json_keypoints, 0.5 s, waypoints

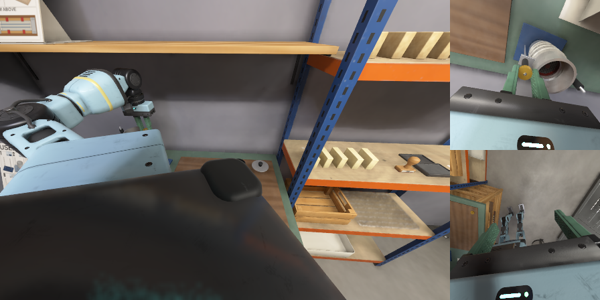R 431 -258 483, 0 -1 -100, 0 -100 1, 110. L 24 760 258, 0 0 -100, -87 49 0, 25. Base. Head 64 38. Camera 85 78 598, 34 71 -62, 90 -44 0
{"right": {"points": [430.4, -257.6, 603.5, 430.6, -193.4, 483.1, 430.9, -323.4, 483.9]}, "left": {"points": [23.9, 759.7, 377.7, 4.2, 770.5, 257.7, 43.4, 748.6, 257.7]}, "base": [0.0, 0.0, 0.000], "head": [1.118, 0.664]}

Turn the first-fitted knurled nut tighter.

{"right": {"points": [431.3, -258.9, 603.4, 431.3, -193.9, 483.4, 431.3, -323.9, 483.4]}, "left": {"points": [23.9, 759.6, 379.7, -3.0, 775.0, 259.7, 50.6, 744.1, 259.7]}, "base": [-0.2, 0.0, 0.000], "head": [1.116, 0.664]}
